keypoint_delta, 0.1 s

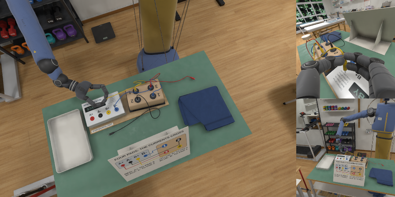R -273 870 267, 86 40 -31, -41 20 -89, 0, tips 0 -14 159, 15 3 160, -15 12 161. Base. Camera 1047, -3 95 30, 100 3 0

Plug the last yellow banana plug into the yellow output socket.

R500518505497465458492463460t500511494i500492495m500490495 B500500500
